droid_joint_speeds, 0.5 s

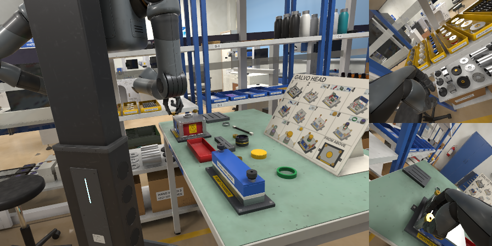R joints -5 6 -48 98 -35 -100 103, 401 -97 110, 0 0 -100, 52 -86 0, 20, tips 17 28 124, 25 64 124, 6 65 124, -14 43 57. L joints -39 49 -24 121 -19 -59 96, 301 375 88, 0 -1 -100, -71 -70 1, 12, tips 16 -32 123, 25 -61 124, 6 -61 125, -13 -40 67. Torso joints 860. Base. Camera -687 -522 377, 91 31 -28, 30 -95 -8

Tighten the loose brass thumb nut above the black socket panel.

[0.02, 0.86, -0.23, 0.53, 0.47, 0.95, -0.97, 0.75, 0.000, -0.002, 0.000, 0.000, 0.002, 0.000, 0.000, 0.002, 0.000, 0.000, 0.000, 0.000, 0.01, 0.00, 0.00, -0.01, 0.01, 0.00, 0.00, 0.87, 0.000, 0.000, 0.000, 0.000, 0.000, 0.000, 0.000, 0.000, 0.000, 0.000, 0.000, 0.000, 0.001, 0.000, 0.000, 0.000]
